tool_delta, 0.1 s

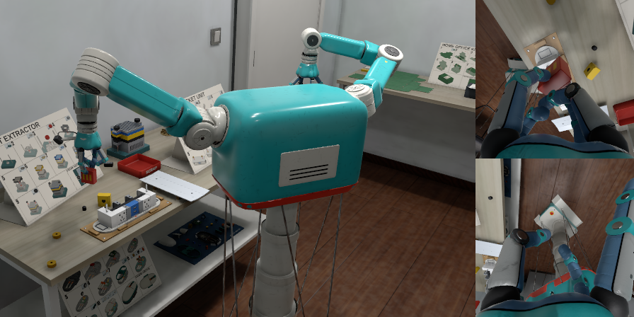R 281 553 1819, 0 100 0, 41 0 -91, 19, tips 0 -16 123, 93 0 111, 0 16 123, -96 0 108. L -440 697 1412, -4 100 -4, -96 -3 26, 0, tips 0 -18 98, 17 0 124, 0 -19 87, -17 0 124. Base. Camera 912, 2 41 91, 100 -4 0

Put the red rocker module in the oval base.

R500500500500500500501t500500500i503500497m500500500r500500500 L470479501501501460500t500496491i493500497m500500504r507500497 B500500500
